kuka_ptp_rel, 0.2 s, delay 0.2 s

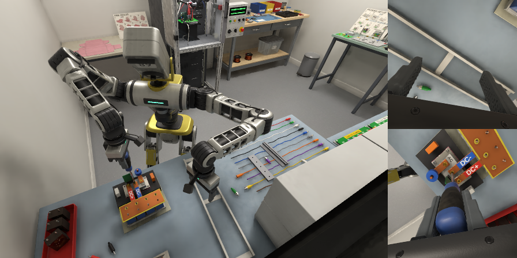R joints 143 8 -131 92 -34 70 133, 415 -33 232, 0 0 -100, 98 18 0, 29. L joints 105 54 -95 99 -80 96 7, 450 260 168, 0 0 -100, -62 -79 0, 86. Torso joints 391. Base. Camera 795 281 807, -72 -10 -69, -15 99 0

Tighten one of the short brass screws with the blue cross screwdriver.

R: PTP_REL {A1 -3.81, A2 2.20, A3 5.09, A4 -0.29, A5 -5.06, A6 3.10, A7 -21.28}
R: GRIP(0.4)
L: PTP_REL {A1 -0.01, A2 -0.05, A3 0.00, A4 -0.06, A5 0.00, A6 0.01, A7 -0.01}
